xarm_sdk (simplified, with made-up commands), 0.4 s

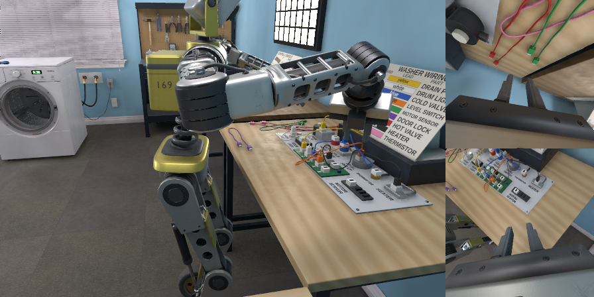R 415 -321 274, 26 52 -81, 90 -44 0, 28. L 470 548 125, 63 29 -72, -49 87 -7, 28. Base. Camera 133 -990 515, -3 92 -39, 100 3 0
right.set_servo_cartesian([414.6, -320.5, 274.2, 179.9, -35.5, 64.1])
right.set_gripper_position(216)
left.set_servo_cartesian([470.0, 547.7, 125.4, -174.3, 43.9, -146.8])
left.set_gripper_position(216)
base.move(0.0, 0.0, 0.0)

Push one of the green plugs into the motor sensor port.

right.set_servo_cartesian([414.9, -320.5, 274.0, 179.9, -35.5, 64.1])
left.set_servo_cartesian([463.8, 562.5, 62.6, -180.3, 47.6, -153.6])
